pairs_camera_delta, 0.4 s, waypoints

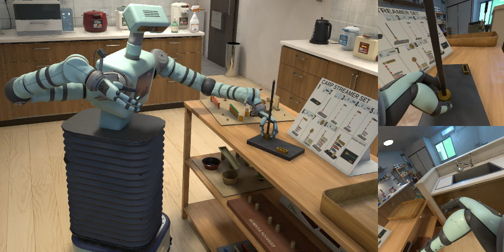R -163 -86 1189, 84 26 48, 28 57 -78, 81, tips 13 -10 103, 18 89 104, 3 90 105. L 347 43 1719, -19 96 -20, -97 -14 22, 19, tips 14 -24 104, 20 -55 106, 5 -55 104. Base. Camera 732, 3 -92 -39

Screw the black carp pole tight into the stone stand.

R: position x=+0 y=+1 z=-1 rotation rx=+0.1 ry=+0.0 rz=+0.1 | L: position x=+3 y=-1 z=-1 rotation rx=-2.2 ry=+31.9 rz=+13.3 grip=-15 thumb thumb_x=-1 thumb_y=-9 thumb_z=-3 index index_x=-1 index_y=+7 index_z=-2 middle middle_x=+0 middle_y=+5 middle_z=-1
